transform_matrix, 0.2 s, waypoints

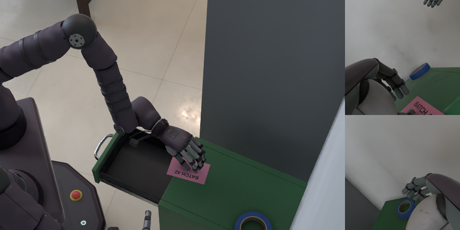R 453 -408 856, 66 65 -38, 69 -72 -3, 114, tips 15 -24 137, 21 109 141, 4 109 141, -13 110 136, -28 111 118. L 604 -164 648, 35 -57 -74, -38 64 -67, 28, tips 15 -21 140, 21 -64 140, 4 -64 140, -13 -65 136, -28 -67 121. Camera 286 -965 2281, 17 52 -84, 95 -32 -1
right matrix: 0.292 0.690 0.662 0.453 0.245 -0.723 0.646 -0.408 0.924 -0.026 -0.380 0.856; gripper: 0.114; thumb: 0.015 -0.024 0.137; index: 0.021 0.109 0.141; middle: 0.004 0.109 0.141; ring: -0.013 0.110 0.136; little: -0.028 0.111 0.118
left matrix: -0.857 -0.383 0.345 0.604 -0.516 0.636 -0.574 -0.164 0.000 -0.670 -0.743 0.648; gripper: 0.028; thumb: 0.015 -0.021 0.140; index: 0.021 -0.064 0.140; middle: 0.004 -0.064 0.140; ring: -0.013 -0.065 0.136; little: -0.028 -0.067 0.121

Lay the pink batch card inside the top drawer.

right matrix: 0.292 0.690 0.663 0.453 0.246 -0.724 0.645 -0.408 0.924 -0.025 -0.381 0.856
left matrix: -0.858 -0.386 0.339 0.600 -0.514 0.640 -0.572 -0.159 0.003 -0.665 -0.747 0.645; gripper: 0.037; thumb: 0.015 -0.012 0.140; ring: -0.013 -0.064 0.136
